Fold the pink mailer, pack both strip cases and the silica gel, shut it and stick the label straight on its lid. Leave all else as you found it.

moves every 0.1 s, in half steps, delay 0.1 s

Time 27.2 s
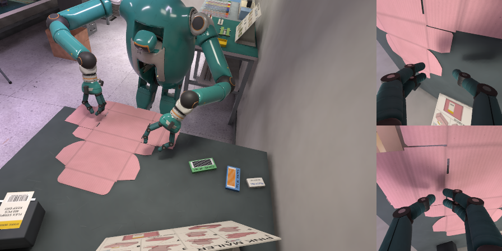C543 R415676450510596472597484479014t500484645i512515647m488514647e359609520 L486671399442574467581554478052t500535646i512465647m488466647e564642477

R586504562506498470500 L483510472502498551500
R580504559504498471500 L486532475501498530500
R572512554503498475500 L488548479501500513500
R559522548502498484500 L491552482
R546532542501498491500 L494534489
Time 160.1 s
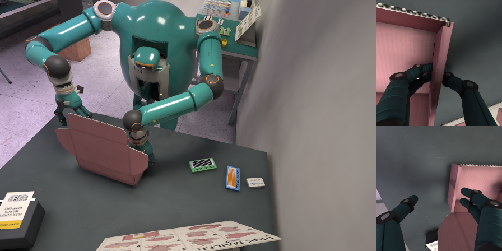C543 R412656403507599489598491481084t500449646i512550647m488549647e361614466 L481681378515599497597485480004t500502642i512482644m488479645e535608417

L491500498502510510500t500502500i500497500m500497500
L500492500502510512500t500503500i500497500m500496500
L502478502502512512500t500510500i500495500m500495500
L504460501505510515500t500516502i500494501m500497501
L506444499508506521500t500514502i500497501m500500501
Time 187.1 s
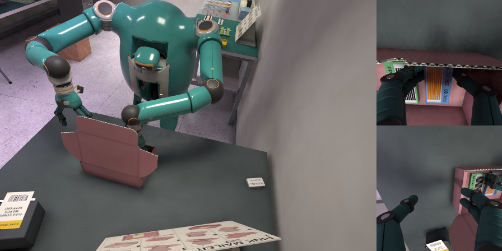C543 R412656403507599490598491481084t500449646i512550647m488549647e361614466 L468686391500600500597500477053t500534645i512464647m488464647e537613418

Lt500502500i500496500m500496500
Lt500501500
Li500499500
Li500502500
L500498500i500502500
hold
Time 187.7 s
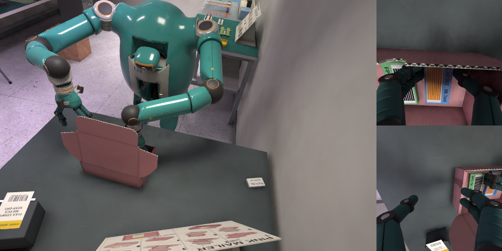C543 R412656403507599490598491481084t500449646i512550647m488549647e361614466 L468686391500600500597500477057t500536645i512462647m488461647e537613418

L500494500
L500492500
L500480500m500502500
L500460500t500501500
L504434489t500503500
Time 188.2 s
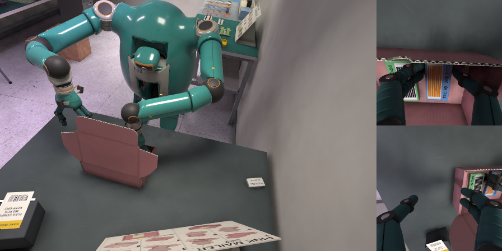C543 R412656403507599490598491481084t500449646i512550647m488549647e361614466 L468682391500600500597500477057t500536645i512462647m488461647e537612418

L511414471
L529416460500494500500
L552436463500480500500
L580458472500462498500e560470503
L600474478500450498500e577476509
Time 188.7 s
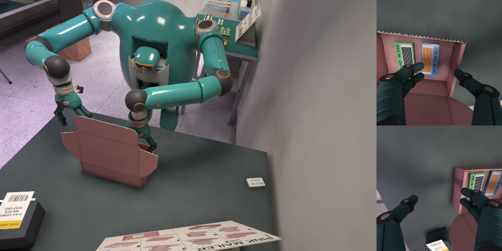C543 R412656403507599490598491481084t500449646i512550647m488549647e361614466 L477663383500600500599500487059t500538645i512462647m488462647e542602417

L606484481500446498500
L611488482500444498500
L611492484500444498500
L610502489500446498500
L611512492500450498500
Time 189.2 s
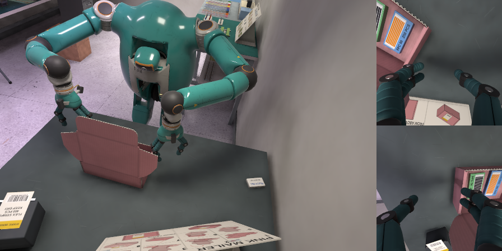C543 R412656403507599489598491481084t500449646i512550647m488549647e361614466 L506660378502600499593499537059t500538645i512462647m488462647e564598421

L611514492498450498500
L613514492498450498500e565490538
L611516492500450500500e558488537
L611516492500450500500
L611518492500450498500
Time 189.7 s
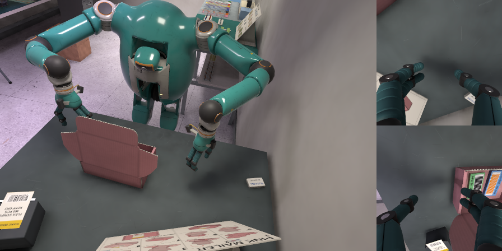C543 R412656403507599490598491481084t500449646i512550647m488549647e361614466 L536664376503600499566498575059t500538645i512462647m488462647e582596431

L611512492498450498500
L611514492498450498500
L611514492498450498500
L611516492500450498500
L611516492500450498500
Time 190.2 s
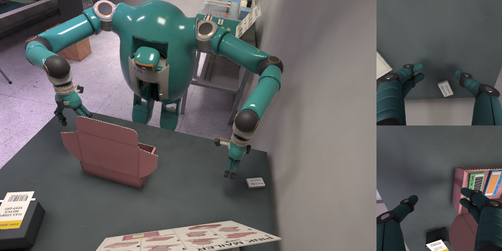C543 R412656403507599489598491481084t500449646i512550647m488549647e361614466 L566667374505600500524499597059t500538645i512462647m488462647e593595441

L611516492498452498500e516496517
L598520493498456498500
L578530495498466498500
L549530499500478500500
L520514498
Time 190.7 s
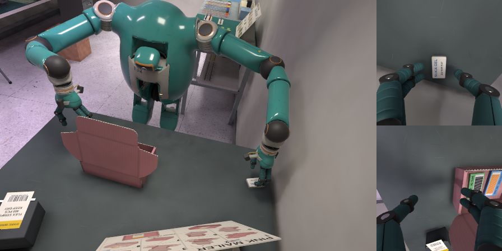C543 R412656403507599490598491481084t500449646i512550647m488549647e361614466 L591674373506600501486500599059t500538645i512462647m488462647e596596444

L504502499500498498500
L500500500
hold
L500514500t500495500i500505500m500505500
L500538500
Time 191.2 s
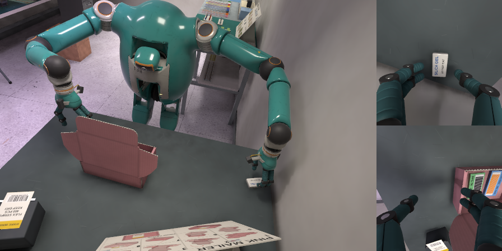C543 R412656403507599489598491481084t500449646i512550647m488549647e361614466 L592675373506600501484500599059t500538645i512462647m488462647e596597444

L500552500t500495500i500505500m500505500
L500548500t500495500i500505500m500505500
L500534500t500495500i500505500m500505500
L500520500t500495500i500505500m500505500
L500510500t500495500i500505500m500505500
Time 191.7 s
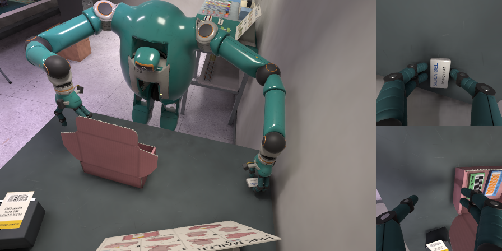C543 R412656403507599490598491481084t500449646i512550647m488549647e361614466 L592686373506600501484500599043t500530645i512470647m488470647e594603443

L500504500t500495500i500505500m500505500
L500502500t500498500i500505500m500505500
Lt500494499i500505499m500505499
Lt500481494i500514496m500514496
Lt500470487i500523492m500522492
Lt500468485i500525491m500525491
Lt500468485i500527490m500527490
